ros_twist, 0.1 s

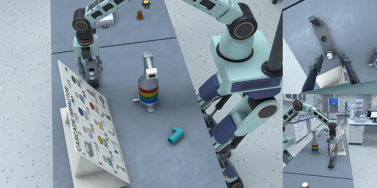R 621 -55 869, 0 -1 -100, -99 11 0, 55. Base. Camera 552 1170 2068, -7 -66 -74, -99 15 -3

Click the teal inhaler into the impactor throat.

twist: {linear: {x: -0.010, y: 0.012, z: 0.077}, angular: {x: 0.00, y: 0.00, z: 0.00}}
gripper: {position: 0.055}
cmd_vel: {linear: {x: 0.000, y: 0.000}, angular: {z: 0.00}}
